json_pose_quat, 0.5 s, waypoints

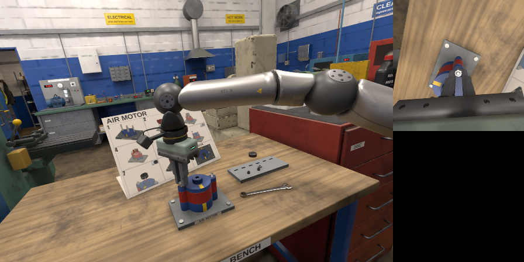R 627 -340 106, 0 0 -100, 67 -74 0, 12. Base. Camera 623 102 377, -11 -95 -29, -98 15 -11
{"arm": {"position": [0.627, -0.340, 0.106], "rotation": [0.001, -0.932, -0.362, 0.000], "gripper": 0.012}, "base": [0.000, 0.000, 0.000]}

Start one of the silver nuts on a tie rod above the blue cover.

{"arm": {"position": [0.627, -0.336, 0.105], "rotation": [0.001, -0.975, 0.220, 0.000], "gripper": 0.000}}
